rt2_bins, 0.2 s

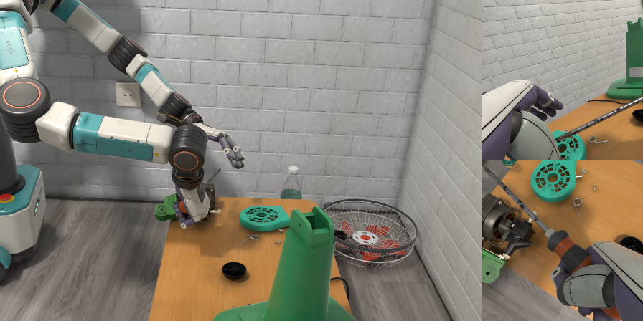R 511 -483 366, -56 44 -70, 77 -5 -64, 0, tips 35 75 92, 19 34 75, 6 28 74, -9 25 68, -19 29 63. L 635 -330 402, 8 -60 -79, -79 44 -42, 89, tips 15 5 122, 21 -99 121, 4 -100 123, -13 -101 119, -28 -98 100. Camera 435 -1469 951, 20 89 -41, 98 -20 4

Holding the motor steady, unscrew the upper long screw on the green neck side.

0 122 115 128 128 128 128 255 128 128 128 128 128 128 128 128 128 128 128 128 128 128 128 127 130 127 131 133 132 9 128 128 128 128 128 128 128 128 128 128 128 128 128 128 128
